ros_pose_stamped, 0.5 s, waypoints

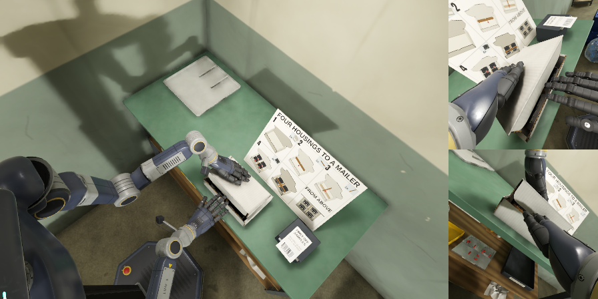R 398 1 852, 35 3 -94, 93 9 35, 30, tips 55 104 74, 27 143 97, 4 154 99, -17 145 97, -39 122 86. L 528 53 901, -28 -20 -94, -79 60 11, 32, tips 56 -104 74, 27 -145 96, 2 -156 98, -19 -146 95, -40 -123 85. Base. Camera 275 -213 1906, 32 33 -89, 75 -66 2
right_pose: {position: {x: 0.3980, y: 0.0012, z: 0.8521}, orientation: {x: 0.660, y: 0.730, z: 0.130, w: 0.120}}
right_gripper: {position: 0.0300}
right_thumb: {thumb_x: 0.0555, thumb_y: 0.1036, thumb_z: 0.0745}
right_index: {index_x: 0.0271, index_y: 0.1434, index_z: 0.0966}
right_middle: {middle_x: 0.0035, middle_y: 0.1539, middle_z: 0.0990}
right_ring: {ring_x: -0.0174, ring_y: 0.1445, ring_z: 0.0973}
right_little: {little_x: -0.0395, little_y: 0.1224, little_z: 0.0856}
left_pose: {position: {x: 0.5282, y: 0.0532, z: 0.9011}, orientation: {x: 0.446, y: -0.878, z: 0.024, w: 0.172}}
left_gripper: {position: 0.0315}
left_thumb: {thumb_x: 0.0556, thumb_y: -0.1039, thumb_z: 0.0739}
left_index: {index_x: 0.0266, index_y: -0.1449, index_z: 0.0956}
left_middle: {middle_x: 0.0022, middle_y: -0.1559, middle_z: 0.0982}
left_ring: {ring_x: -0.0192, ring_y: -0.1465, ring_z: 0.0954}
left_little: {little_x: -0.0401, little_y: -0.1227, little_z: 0.0852}
base: {forward: 0.0000, left: 0.0000, turn_left: 0.000}

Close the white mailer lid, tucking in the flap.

right_pose: {position: {x: 0.3976, y: 0.0013, z: 0.8497}, orientation: {x: 0.662, y: 0.729, z: 0.130, w: 0.117}}
right_gripper: {position: 0.0286}
right_middle: {middle_x: 0.0043, middle_y: 0.1507, middle_z: 0.1056}
right_ring: {ring_x: -0.0174, ring_y: 0.1436, ring_z: 0.0980}
right_little: {little_x: -0.0395, little_y: 0.1225, little_z: 0.0855}
left_pose: {position: {x: 0.5175, y: 0.0532, z: 0.8710}, orientation: {x: 0.440, y: -0.889, z: 0.040, w: 0.120}}
left_gripper: {position: 0.0165}
left_thumb: {thumb_x: 0.0565, thumb_y: -0.1039, thumb_z: 0.0739}
left_index: {index_x: 0.0267, index_y: -0.1426, index_z: 0.0978}
left_middle: {middle_x: 0.0047, middle_y: -0.1468, middle_z: 0.1088}
left_ring: {ring_x: -0.0182, ring_y: -0.1390, ring_z: 0.1040}
left_little: {little_x: -0.0401, little_y: -0.1228, little_z: 0.0851}
base: {forward: -0.0002, left: -0.0001, turn_left: 0.000}
